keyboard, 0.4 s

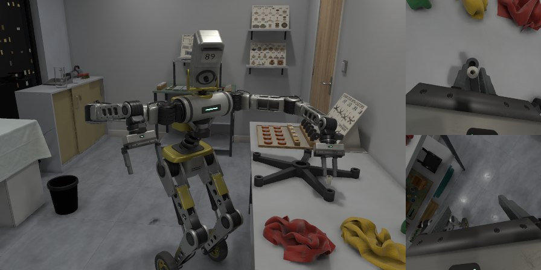R -199 451 1024, 23 93 -29, -79 0 -62, 110. L 509 533 1147, -7 82 -57, -99 1 13, 27. Base. Camera 634, 0 31 95, 100 0 0

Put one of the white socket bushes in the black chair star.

L> a2 f6 s26 x27
